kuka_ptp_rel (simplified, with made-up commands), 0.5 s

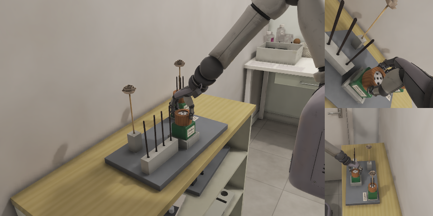R joints 153 10 9 119 81 11 -87, 508 -124 131, 0 1 -100, 100 4 0, 50, tips 9 8 104, 19 69 105, 4 72 105, -11 69 102. Torso joints 774. Base. Camera 40 543 548, 58 -69 -43, -78 -62 -5

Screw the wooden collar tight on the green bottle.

PTP_REL {A1 -0.01, A2 -0.03, A3 0.00, A4 -0.02, A5 0.11, A6 -0.01, A7 -0.09}
GRIP(56.3)
SET_thumb({thumb_x -13.6, thumb_y -38.1, thumb_z 8.1})
SET_index({index_x 1.9, index_y 21.4, index_z 2.7})
SET_middle({middle_x 1.0, middle_y 15.8, middle_z 2.2})
SET_ring({ring_x -1.0, ring_y 9.0, ring_z 1.1})
